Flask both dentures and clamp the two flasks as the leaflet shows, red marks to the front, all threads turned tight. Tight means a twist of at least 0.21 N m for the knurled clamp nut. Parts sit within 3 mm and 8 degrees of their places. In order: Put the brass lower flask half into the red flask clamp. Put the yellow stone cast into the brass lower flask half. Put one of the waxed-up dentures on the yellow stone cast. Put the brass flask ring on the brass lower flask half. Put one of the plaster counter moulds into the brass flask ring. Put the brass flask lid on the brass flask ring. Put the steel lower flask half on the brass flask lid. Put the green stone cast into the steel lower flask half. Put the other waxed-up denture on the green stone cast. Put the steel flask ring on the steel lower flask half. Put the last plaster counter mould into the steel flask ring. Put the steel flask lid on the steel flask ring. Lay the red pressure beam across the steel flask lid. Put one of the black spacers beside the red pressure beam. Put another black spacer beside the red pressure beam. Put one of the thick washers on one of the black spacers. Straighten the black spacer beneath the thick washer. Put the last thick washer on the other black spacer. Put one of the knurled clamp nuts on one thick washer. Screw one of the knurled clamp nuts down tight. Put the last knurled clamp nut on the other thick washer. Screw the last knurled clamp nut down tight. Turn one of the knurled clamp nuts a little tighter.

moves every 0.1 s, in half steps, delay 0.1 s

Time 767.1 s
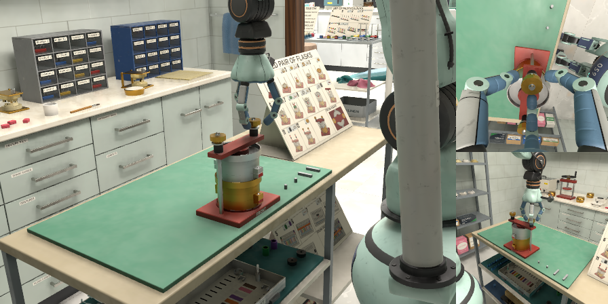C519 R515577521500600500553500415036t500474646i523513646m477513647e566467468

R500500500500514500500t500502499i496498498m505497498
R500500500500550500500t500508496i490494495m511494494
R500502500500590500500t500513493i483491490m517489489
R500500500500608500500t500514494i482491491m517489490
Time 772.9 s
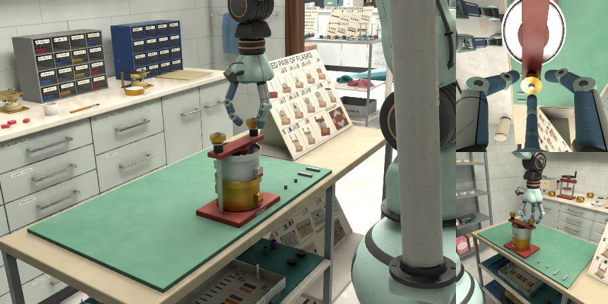C519 R515577521500600500435500576045t500470646i527515646m473515646e566467468

R500500500500390500500
R500500500500390500500
R500500500501388498500
R500500500501388498500
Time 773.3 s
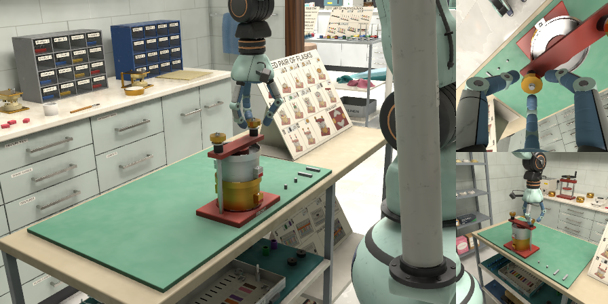C519 R515577521500600500400500504045t500470646i527515646m473515646e566467468

R500500500500386500500
R500500500500386500500
R500500500500388500500
R500500500500388500500
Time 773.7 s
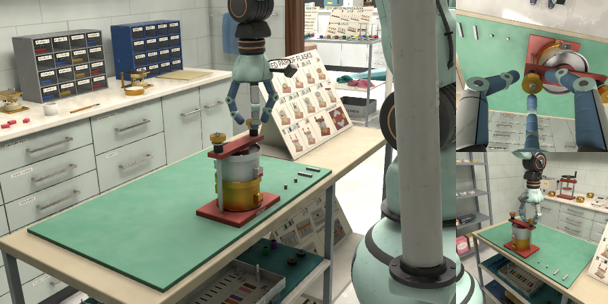C519 R515577521500600500431500428045t500470646i527515646m473515646e566467468

R500500500502388501500
R500500500502388501500
R500500500500390500500
R500500500500388500500
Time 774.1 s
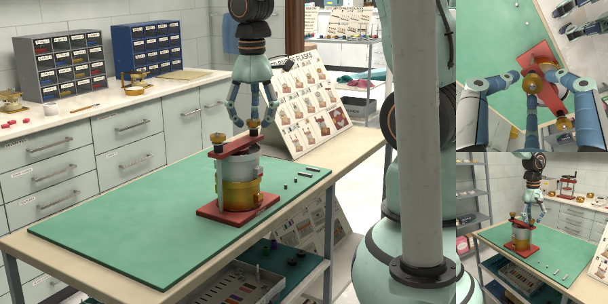C519 R515577521500600500507500400045t500470646i527515646m473515646e566467468

R500500500500394500500
R500500500500434500500
R500500500500476500500
hold
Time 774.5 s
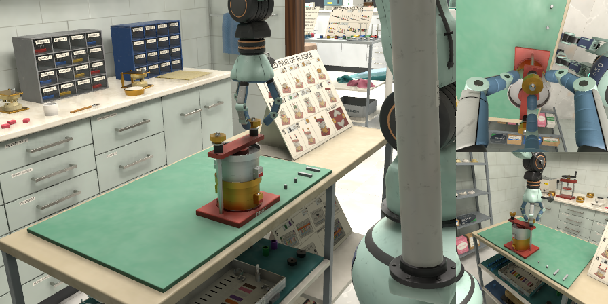C519 R515577521500600500554500416045t500470646i527515646m473515646e566467468

hold
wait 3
R500502500
hold
hold
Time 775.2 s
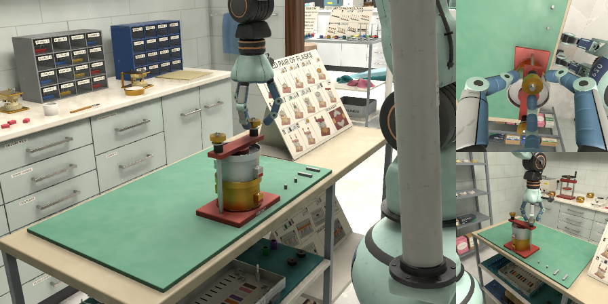C519 R515577521500600500554500416045t500470646i527515646m473515646e566467469

hold
Rt500511500i491495500m510494500
R500500500500502500500
R500500500500504500500t500510500i491495500m509495500
R500500500500514500500t500502499i496498499m504498498
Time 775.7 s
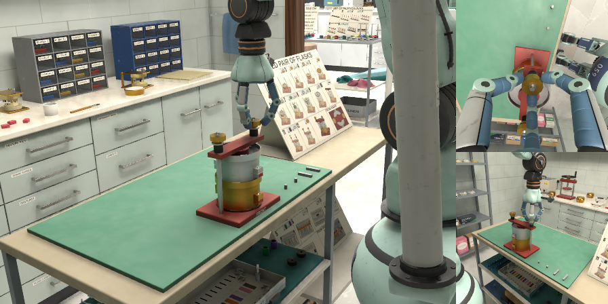C519 R515577521500600500553500415030t500478647i521512647m480512647e566467468

R500500500500552500500t500507496i490494495m511494494
R500500500500590500500t500512494i485492492m516490491
R500500500500606500500t500510495i487494493m513491493
R500500500500612500500t500511496i485494493m514490493
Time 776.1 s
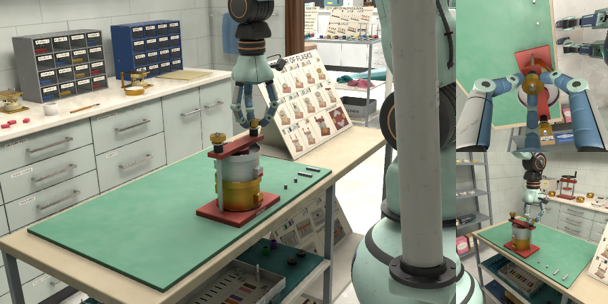C519 R515577521500600500500500400028t500479646i520510646m481512646e566467468

R500500500500612500500t500512495i483493492m515489492
R500498500500610500500t500513494i482492491m516488491
R500498500500612500500
R500500500500614500500
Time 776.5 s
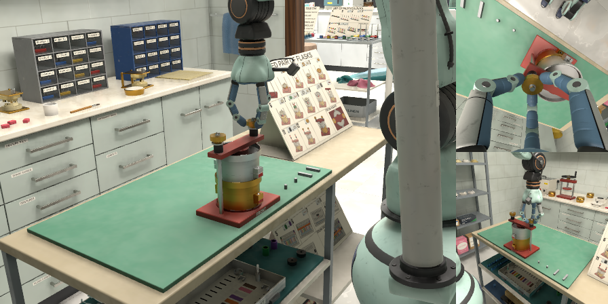C519 R515577521500600500425500433028t500479646i520510646m481511646e566467468

R500500500500612500500
R500498500499612502500
R499498502499612502500
R499500502500612500500
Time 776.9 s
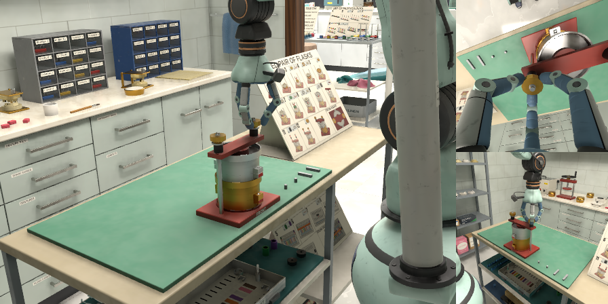C519 R515577521500600500401500511027t500479646i520510646m481511646e566467468

R497500501500612500500
R497498501499612502500
R499498502499612502500
R499500502500612500500
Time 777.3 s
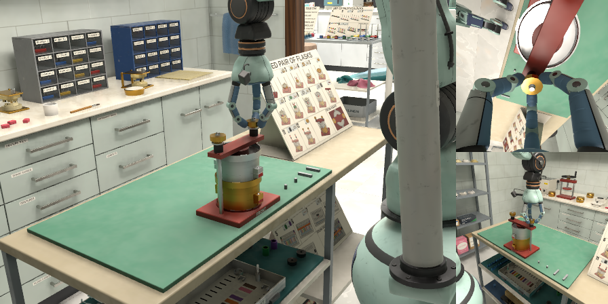C519 R515577521500600500442500581027t500478646i520510646m481511646e566467468

R499500502500612500500
R499498502499612502500
R499498502499612502500i483494492m515488491
R499500502500610500500
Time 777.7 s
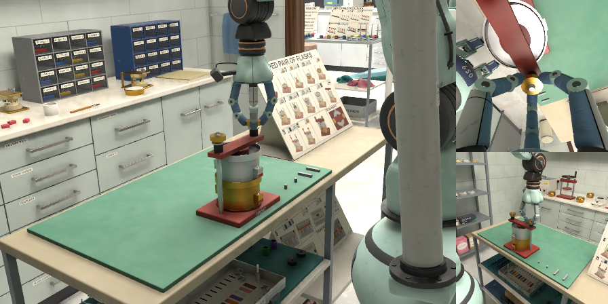C519 R515577521500600500520500598027t500478646i520509646m482511646e566467469

R499500502500612500500
R499498502500614500500
R499498502500612500500
R499500502500606500500i482496492
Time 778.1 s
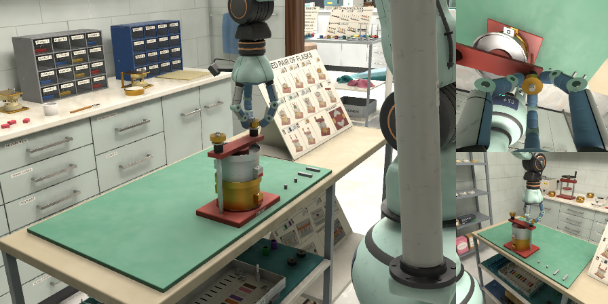C519 R515577520500600499586500550028t500479646i520508645m482512646e566468469

R499500502502582501500i481497492m513485491
R500500500500478500500
Rm512483491
hold
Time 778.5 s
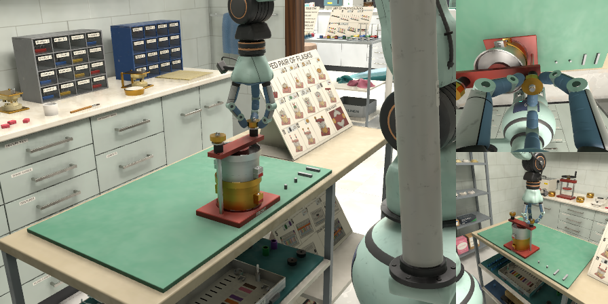C519 R515577521500600499591500542027t500479646i518511645m480510646e566468469

hold
Ri485494492m517487491
R501500498500504500500t500517492i481491489m521485487
R501500498500512500500t500520489i476488485m525483483
R501500498500520500500t500521489m526482483
